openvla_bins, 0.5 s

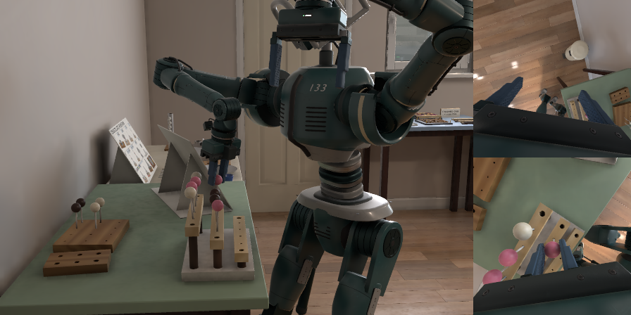R -57 62 1478, -15 92 35, 69 -16 71, 28. L 122 -135 910, -9 100 2, -88 -9 46, 110. Base. Camera 567, -2 -98 -21

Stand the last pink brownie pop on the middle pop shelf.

127 137 131 128 128 128 64 128 128 128 128 128 128 255 128 128 128
